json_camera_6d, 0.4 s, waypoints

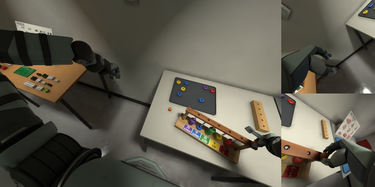R 502 217 494, 0 58 82, 90 -36 26, 14, tips 13 25 104, 20 52 106, 5 51 105, -9 36 47. L -137 -87 618, 0 57 82, -22 80 -56, 38, tips 13 -14 104, 20 -64 106, 5 -65 105, -8 -34 55. Base. Head 21 54. Camera 693, 0 -58 -81
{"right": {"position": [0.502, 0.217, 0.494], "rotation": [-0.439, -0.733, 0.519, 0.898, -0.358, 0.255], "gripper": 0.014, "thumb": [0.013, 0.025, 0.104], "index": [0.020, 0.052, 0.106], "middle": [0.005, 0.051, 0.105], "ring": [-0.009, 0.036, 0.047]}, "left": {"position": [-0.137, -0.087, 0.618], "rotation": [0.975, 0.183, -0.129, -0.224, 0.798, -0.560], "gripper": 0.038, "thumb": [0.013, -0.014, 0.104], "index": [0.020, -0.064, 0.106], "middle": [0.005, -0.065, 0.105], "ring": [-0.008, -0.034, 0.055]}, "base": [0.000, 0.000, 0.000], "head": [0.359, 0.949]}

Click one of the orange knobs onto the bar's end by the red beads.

{"right": {"position": [0.501, 0.217, 0.495], "rotation": [-0.440, -0.733, 0.518, 0.898, -0.358, 0.256], "gripper": 0.000, "thumb": [0.014, 0.034, 0.102], "index": [0.019, 0.046, 0.104], "middle": [0.005, 0.047, 0.104], "ring": [-0.009, 0.036, 0.047]}, "left": {"position": [-0.137, -0.087, 0.618], "rotation": [0.975, 0.183, -0.130, -0.224, 0.798, -0.560], "gripper": 0.038, "thumb": [0.013, -0.014, 0.104], "index": [0.020, -0.064, 0.106], "middle": [0.005, -0.065, 0.105], "ring": [-0.008, -0.033, 0.055]}, "base": [0.000, 0.000, -0.001], "head": [0.357, 0.948]}
